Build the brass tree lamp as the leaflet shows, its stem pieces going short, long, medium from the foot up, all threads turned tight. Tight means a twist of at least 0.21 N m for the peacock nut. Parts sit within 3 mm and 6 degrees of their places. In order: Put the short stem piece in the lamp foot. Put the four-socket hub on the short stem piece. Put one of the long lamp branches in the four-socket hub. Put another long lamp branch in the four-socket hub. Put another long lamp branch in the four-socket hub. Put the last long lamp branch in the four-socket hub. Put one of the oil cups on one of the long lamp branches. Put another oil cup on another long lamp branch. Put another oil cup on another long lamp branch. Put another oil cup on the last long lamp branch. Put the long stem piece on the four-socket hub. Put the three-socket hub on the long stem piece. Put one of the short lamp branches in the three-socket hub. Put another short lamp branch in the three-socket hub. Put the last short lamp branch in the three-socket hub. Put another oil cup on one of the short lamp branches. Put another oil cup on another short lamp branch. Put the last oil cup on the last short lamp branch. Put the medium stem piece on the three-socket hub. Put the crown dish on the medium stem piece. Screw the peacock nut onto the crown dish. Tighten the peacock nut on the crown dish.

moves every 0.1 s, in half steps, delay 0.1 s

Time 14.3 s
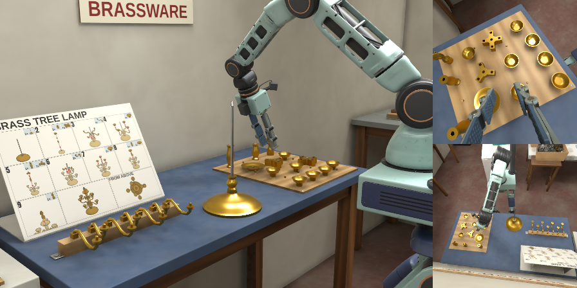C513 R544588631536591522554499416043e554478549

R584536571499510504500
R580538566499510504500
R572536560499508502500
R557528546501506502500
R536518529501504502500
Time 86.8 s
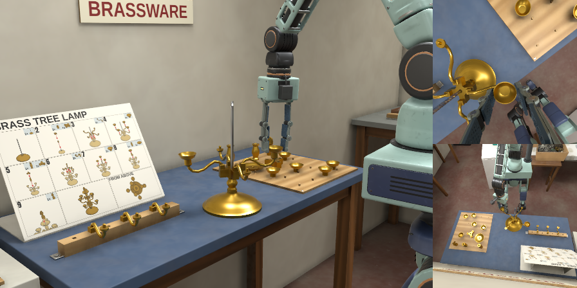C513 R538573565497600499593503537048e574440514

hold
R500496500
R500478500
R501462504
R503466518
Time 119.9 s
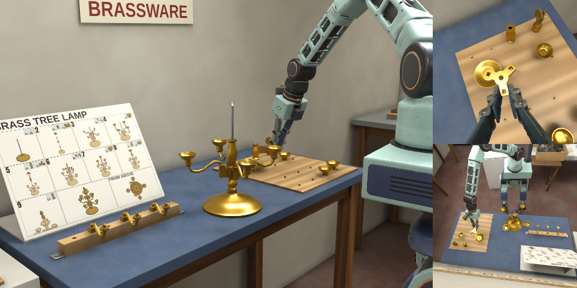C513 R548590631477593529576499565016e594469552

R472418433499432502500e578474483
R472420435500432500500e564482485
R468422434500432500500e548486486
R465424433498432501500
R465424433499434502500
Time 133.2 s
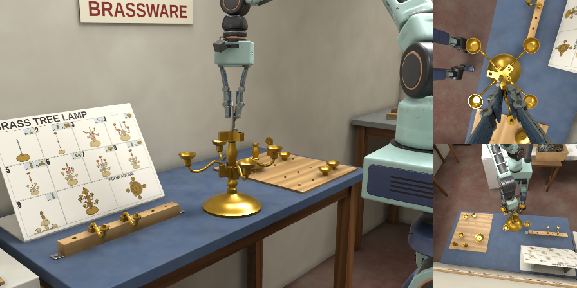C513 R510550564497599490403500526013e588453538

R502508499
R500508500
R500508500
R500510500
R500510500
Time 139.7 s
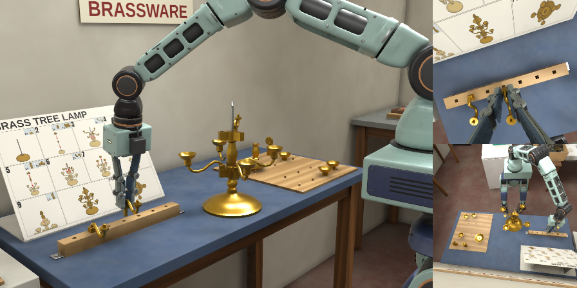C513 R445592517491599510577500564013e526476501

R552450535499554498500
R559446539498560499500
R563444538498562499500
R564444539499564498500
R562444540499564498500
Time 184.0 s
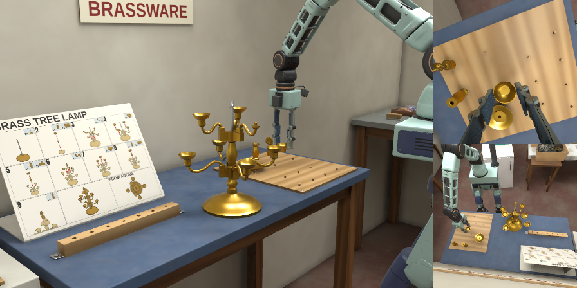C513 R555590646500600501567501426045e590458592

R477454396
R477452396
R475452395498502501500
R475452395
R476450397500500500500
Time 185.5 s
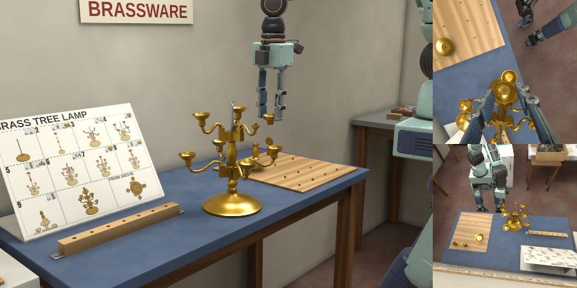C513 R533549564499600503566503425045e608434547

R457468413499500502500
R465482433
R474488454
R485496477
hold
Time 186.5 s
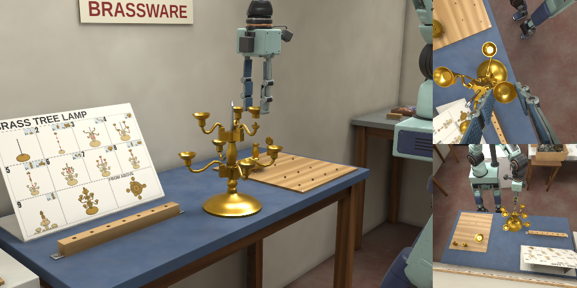C513 R522542542498600503566503425045e604436540

R500510500
R500510500
R501508502
R501508502
R500508500
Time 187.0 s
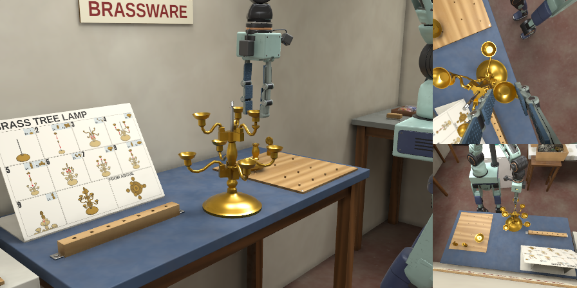C513 R522544542498600503566503425045e603436540

R500508500
R500508500
R500508500
R500506500
hold
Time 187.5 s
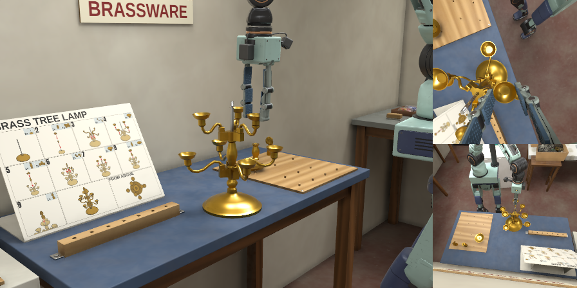C513 R522547543498600503566503425045e603437540

hold
R500500500500500500515
hold
hold
hold
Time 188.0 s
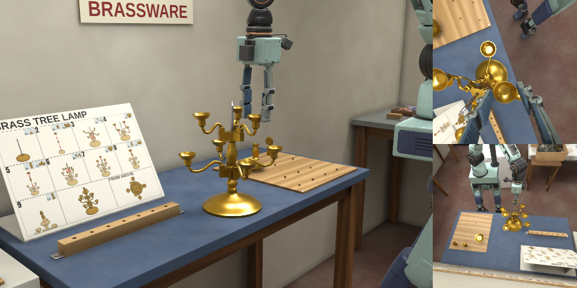C513 R522547543498600503566503425059e602437540

R500496500
R500478500
R501462502
R505466515500498500500
R506478534500494500500
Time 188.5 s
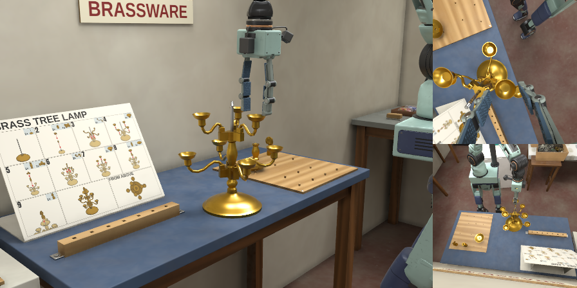C513 R522541544498600503567504425060e605435541

R511486559501492498500
R513492578501492498500
R514498596501490498500
R517502608501488498500
R517510614503486497500
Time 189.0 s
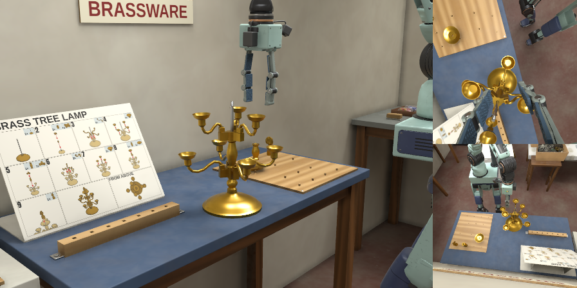C513 R525539563500600504572503431060e607434546

R515516614503486497500
R513522615503486497500
R511526614503484497500
R513532613503484497500
R511536607503484497500
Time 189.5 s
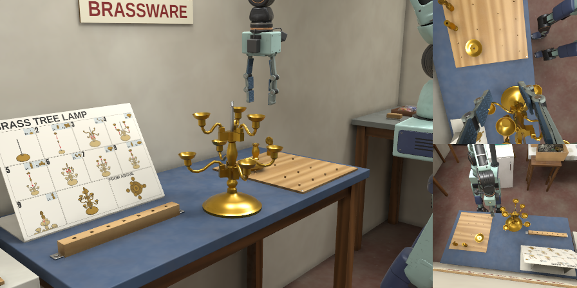C513 R530545594502600505581501442060e602436555

R509540608506484498500
R507544608506484498500
R507548607506484498500
R506552603506484498500
R505556601504484499500
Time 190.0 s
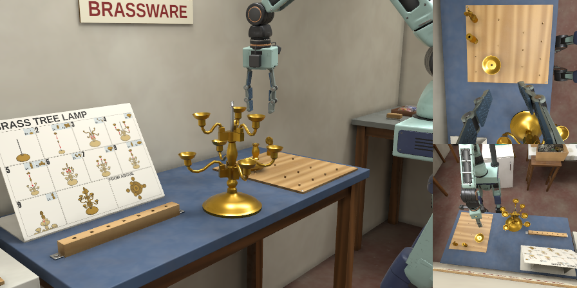C513 R533558626504600509590501456060e592446570

R502558599504484499500
R502564599506482498500
R501566594506482498500
R500568590506482498500
R498572592506482498500
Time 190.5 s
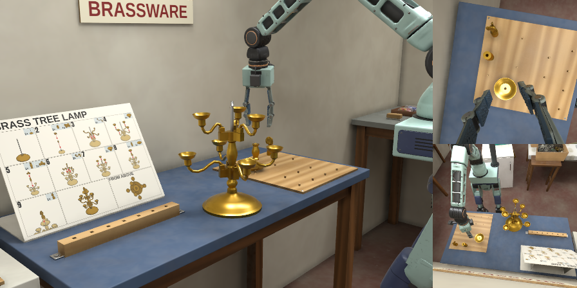C513 R534576652504599513596499472060e583461587

R497570587506482500500
R494564577506482500500
R495548560504486501500
R496532541502492501500
R496514520502496501500
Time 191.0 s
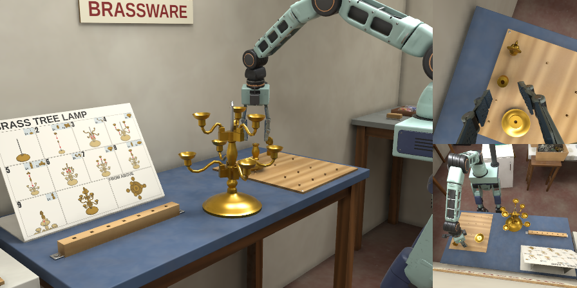C513 R534591670503599516599499485060e580476600

R498504507
hold
hold
hold
R501522502500500500483
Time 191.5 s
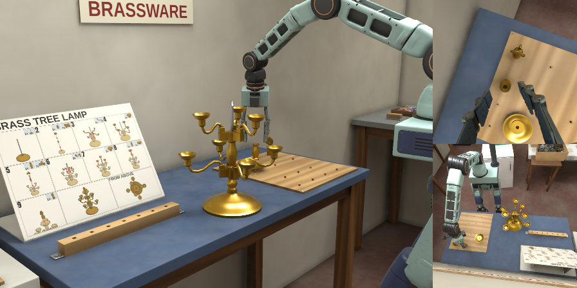C513 R534591671503599517599500486060e580477600

R502544508
R503552510
R502540506
R501522502
hold
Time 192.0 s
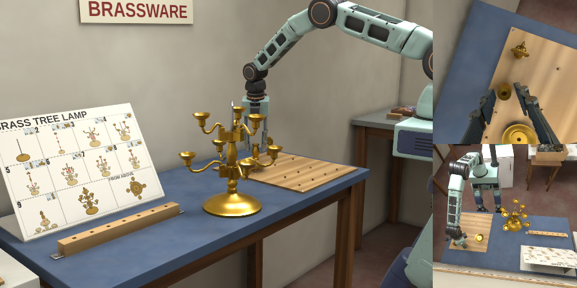C513 R534601672503599516599499486043e579483603

hold
hold
R500500500500500500473
hold
hold
hold
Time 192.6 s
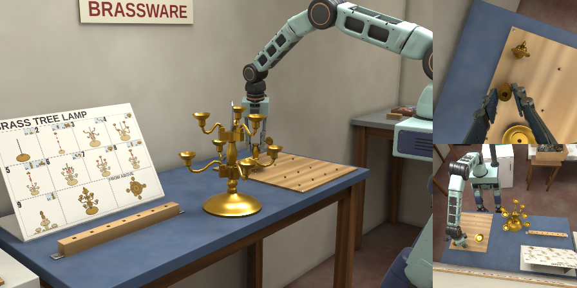C513 R534602673503599517599499486029e579484603

hold
hold
R500494500
R500486500
R499476496
R498472488502498499500
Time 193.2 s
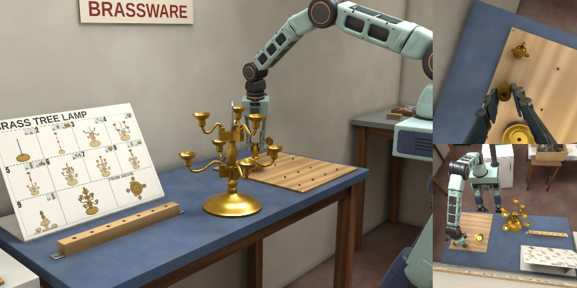C513 R534599672503599516599500486029e579482602

R495466476502496499500
R491458463500494500500
R488446447500492500500
R485436429500490500500
R481426416499488498500
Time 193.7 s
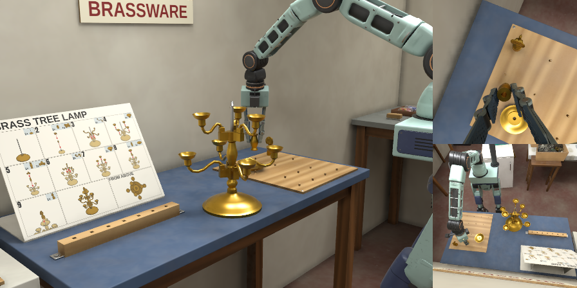C513 R531587661501598518600500492029e580469593

R480422410498486499500
R479424408498486499500
R479428408499484498500
R479428408499484498500
R476428407498484501500
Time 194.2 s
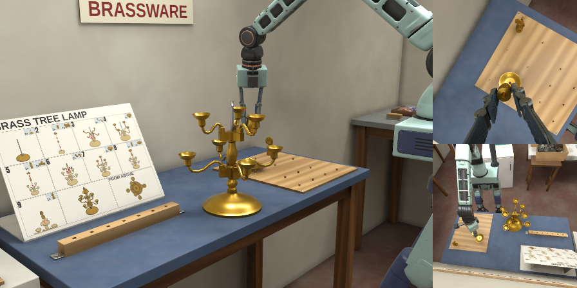C513 R526569639500598518600499505029e585455580

R476428407498484501500
R476432407499484498500
R476432405499484498500
R476432405500484500500
R476436405500484500500
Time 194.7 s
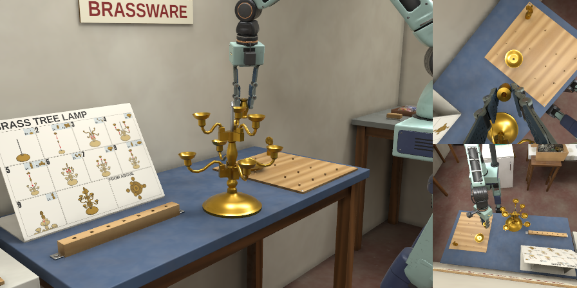C513 R519550614497598518598499520029e592444566

R475438401498482501500
R477442401498482501500
R476444399500482500500
R477450396499482498500
R479458394499482498500
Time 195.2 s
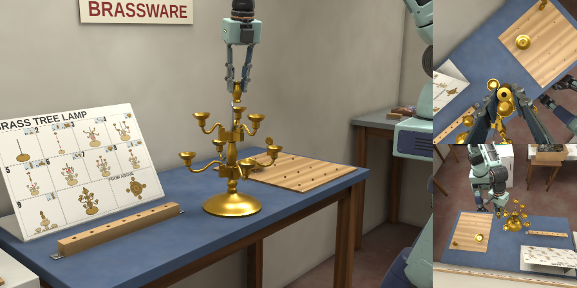C513 R512534587494598517593499536029e598439556

R483466392500480500500
R489476393500482500500
R493486406498484501500
R497494432498488501500
R499498461498492501500
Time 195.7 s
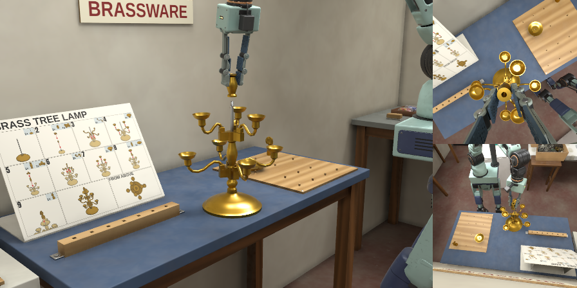C513 R508527558492598515586499551029e600438548

hold
R501500498
hold
hold
R500500500
R501504502
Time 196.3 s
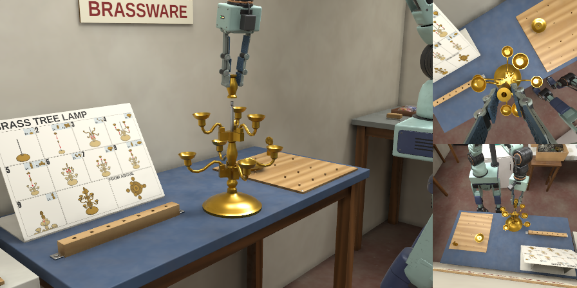C513 R508527556491599515585500552029e600437547

R501508502
R501510502498500501500
R500508500
R500506500
R500506500
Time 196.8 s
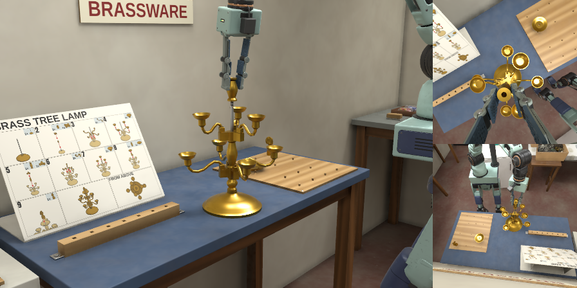C513 R508529556491599514585500552029e600438547

R500506500
R500508500
R502508499
R502506499
R500502500
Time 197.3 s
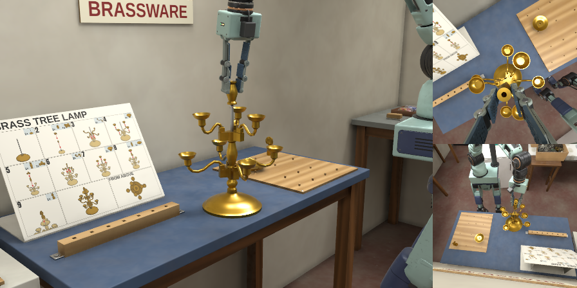C513 R508532556491599514585500552029e599438547

hold
hold
hold
R500510500
R500530500
R500550500
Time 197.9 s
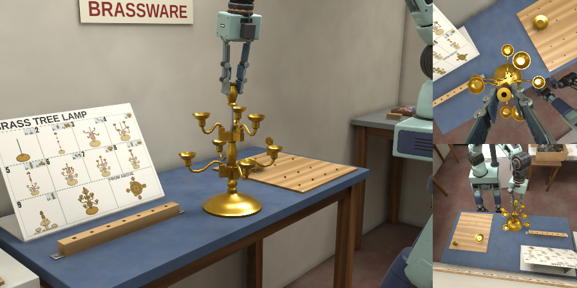C513 R508534556491599514585500552029e598438547

R500562500
R500558500
R502542499
R500526500
R502518499
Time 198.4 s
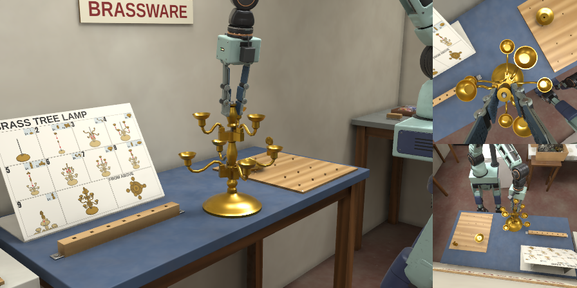C513 R508548556491599514585500552029e594441547

R500510500
hold
hold
hold
R500500500500500500540
R500500500500500500540
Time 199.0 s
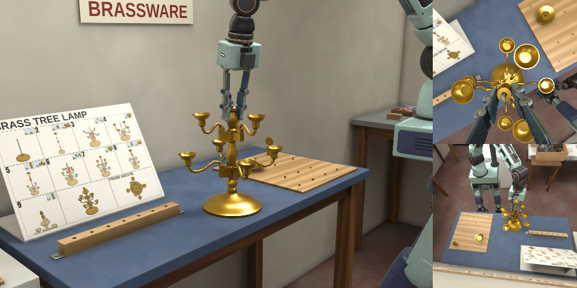C513 R508550556491599514585500552029e594441547

R500500500500500500540
R500500500500500500540
R500500500500500500540
R500500500500500500529
hold
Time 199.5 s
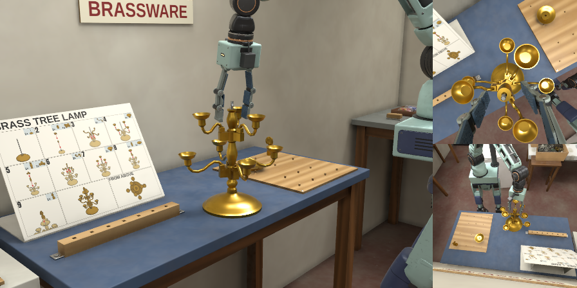C513 R508550556491599514585500552078e594441547

hold
R502494499
R503480497
R503468495
R503462495
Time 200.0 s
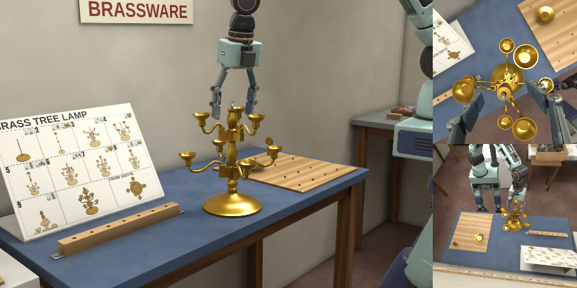C513 R508548556491599514585500552093e595441547

R503466503
R501476518
R499488540499500498500
R497496559
R498504578498500499500
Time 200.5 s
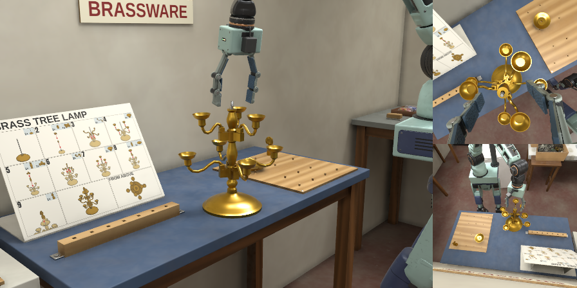C513 R509540561492599514585500552093e597439550

R501512596
R507522607498500499500
R511532607498500499500
R514542604498500499500
R516552597498500499500
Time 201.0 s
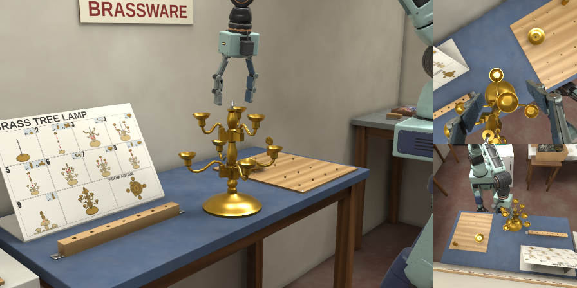C513 R510545585493599511585500552093e595441558

R520560590497502497500
R526570586497500497500
R528576581498500499500
R530578572498500499500
R531584570497500497500
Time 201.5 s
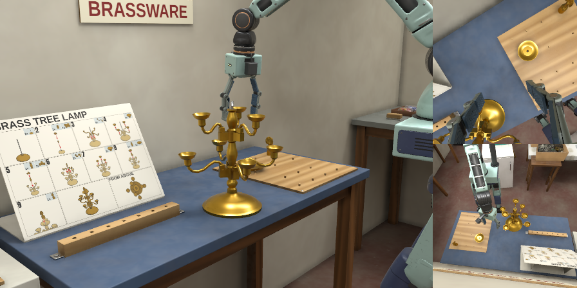C513 R516562609495600508585500552093e590448571

R530586566495500497500
R531588564495500497500
R531588562495500497500
R527584563497500497500
R522578567497500497500
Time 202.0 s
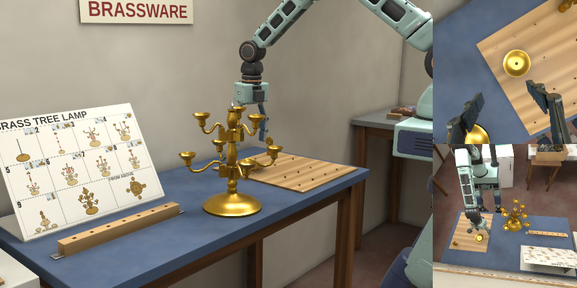C513 R525585627498600503585500552093e584460586

R515562558497500497500
R511542545498500499500
R504522528
R502508512
hold
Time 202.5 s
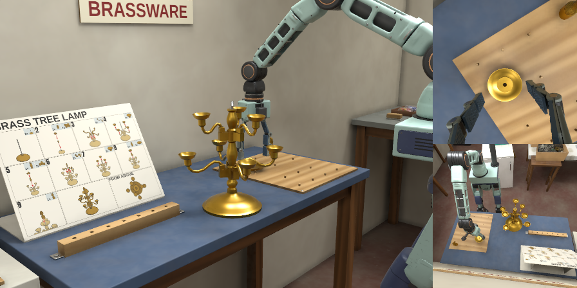C513 R530600641501600499585500552093e581472598

hold
hold
hold
R498518501
R498536501
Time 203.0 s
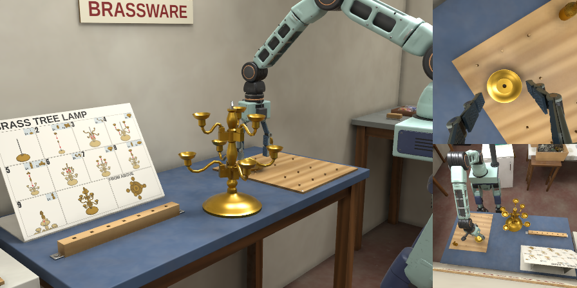C513 R530602641500600500585500552093e581473598

R498542501
R500532500
R500518500
hold
hold
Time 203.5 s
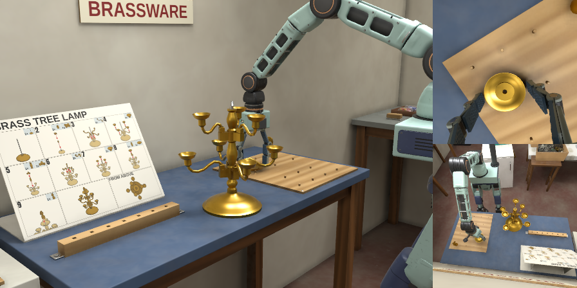C513 R529609641500600500585500552093e579478599

hold
R500500500498500501475
hold
hold
hold
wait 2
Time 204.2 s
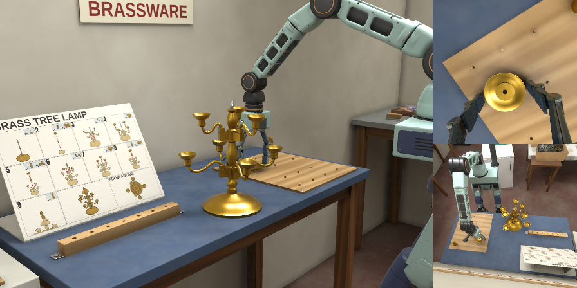C513 R529609641500600499585501552093e579478600

hold
hold
hold
hold
R500494500
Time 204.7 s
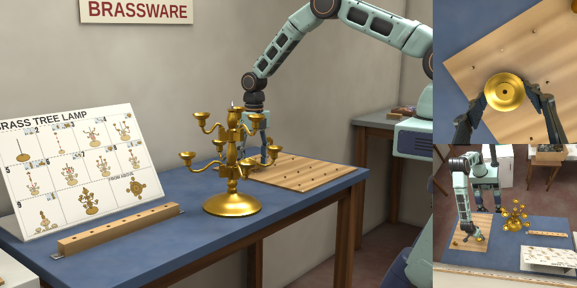C513 R529609641500600499585500552079e579478600

R500484500
R499472496
R497460488
R491444478
R483426465
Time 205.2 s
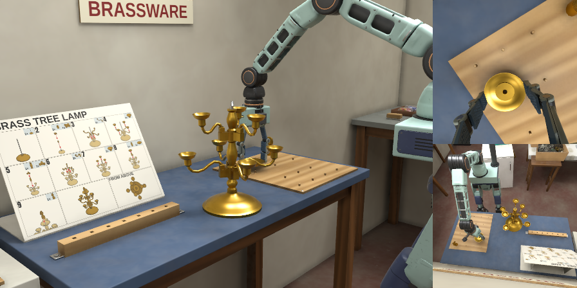C513 R529603640500600499585501552079e580474598

R481414456
R480404447
R479402444
R478402440
R477404438
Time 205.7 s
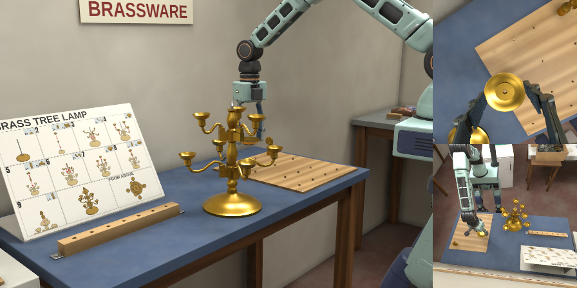C513 R524580628500600500585500552079e584460587

R478406433
R477408430
R478412427
R479416423
R479422416
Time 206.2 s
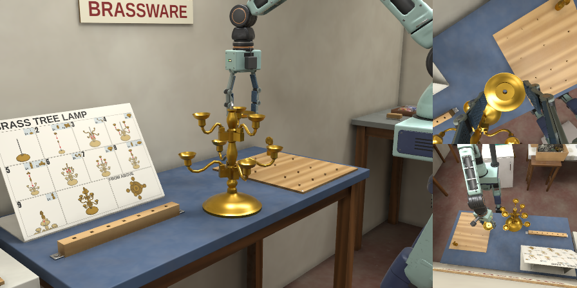C513 R517555610500600500585500552079e590448574

R478430411
R480440404
R482452399
R482462391
R484476390
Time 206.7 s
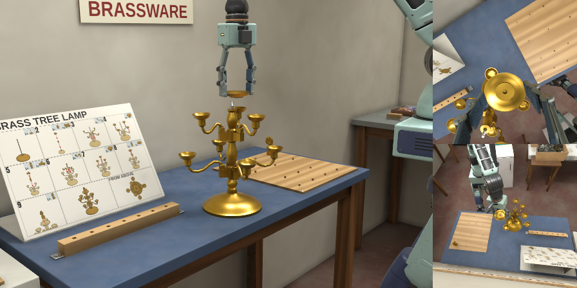C513 R511537585500600500585500552079e594442563

R485488394
R490496409
R493498433
R495498462
hold
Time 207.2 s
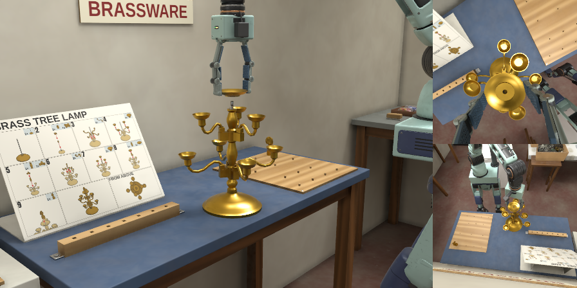C513 R508534559500600500585500552079e593442554

hold
hold
hold
R500500500
R499502498
R499506498
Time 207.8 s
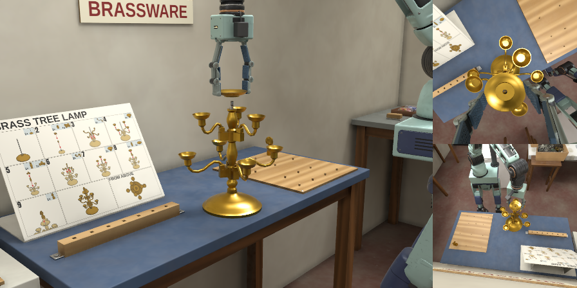C513 R507534557500600499585500552079e593442553

R502510499
R502510499
R500508500
R500508500
R500508500
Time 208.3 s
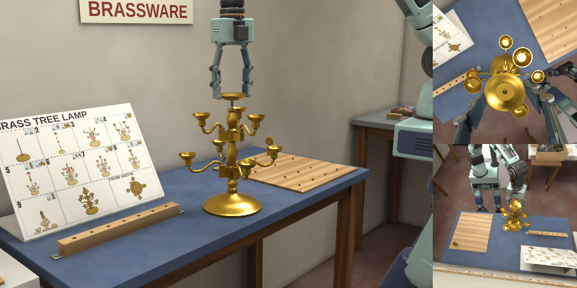C513 R507536557500600499585500552079e593442553

R500506500
R500506500
R500506500
R500508500
R500508500
